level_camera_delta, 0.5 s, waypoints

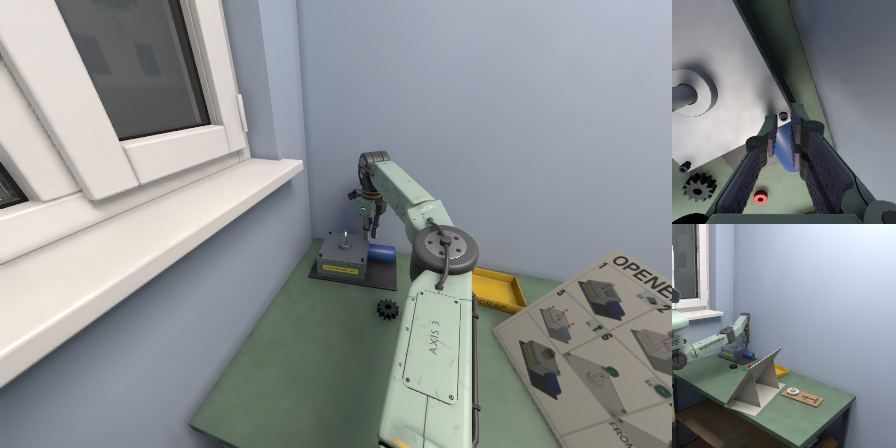R 112 434 659, 2 100 6, 64 -6 77, 14. Base. Camera 535, 0 51 86, 100 0 0

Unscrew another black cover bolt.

R500500500499500500487 B500500500
